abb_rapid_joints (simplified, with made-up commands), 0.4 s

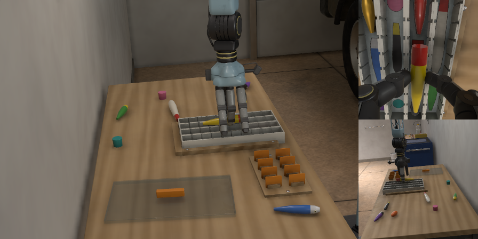R joints 18 59 0 122 -61 -2 -23, 527 -138 75, 1 3 -100, 39 92 3, 19, tips 0 -23 175, 30 108 170, 0 19 178, -30 99 175. Torso joints 803. Camera 1320 1208 723, -39 -84 -38, -89 45 -7
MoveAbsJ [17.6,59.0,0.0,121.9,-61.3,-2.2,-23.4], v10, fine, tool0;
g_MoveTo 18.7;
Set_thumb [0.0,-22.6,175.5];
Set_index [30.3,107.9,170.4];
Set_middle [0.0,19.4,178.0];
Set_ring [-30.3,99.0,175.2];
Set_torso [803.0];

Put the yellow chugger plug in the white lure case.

MoveAbsJ [15.9,60.5,-1.7,121.2,-60.6,-3.8,-23.4], v40, fine, tool0;
g_MoveTo 21.6;
Set_thumb [0.0,-24.5,175.6];
Set_index [30.3,108.1,170.5];
Set_middle [0.0,20.3,177.9];
Set_ring [-30.3,98.9,175.2];
